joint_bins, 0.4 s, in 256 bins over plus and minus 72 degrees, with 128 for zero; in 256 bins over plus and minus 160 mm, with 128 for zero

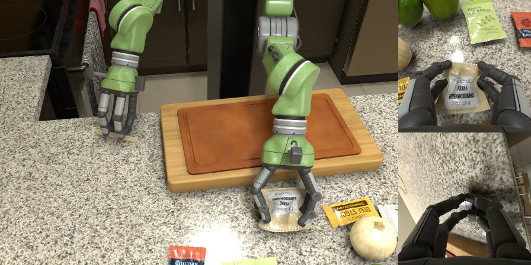R joints -34 11 39 55 148 81 -10, 628 132 18, 56 22 -80, -74 -29 -60, 0, tips 18 -4 145, 18 6 146, -18 10 145, -18 -1 145. L joints 35 21 6 88 28 -90 115, 593 549 28, 53 34 -77, 55 -84 0, 47, tips 18 31 146, 18 -32 147, -18 -31 146, -18 32 146. Torso joints 750. Camera 1034 707 676, -56 -45 -70, -62 78 -1

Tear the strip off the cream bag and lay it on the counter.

128 128 129 129 128 129 127 0 127 106 142 129 162 155 129 160 151 129 99 150 128 128 128 128 128 128 128 170 128 145 128 128 111 128 128 109 128 128 146 128 128
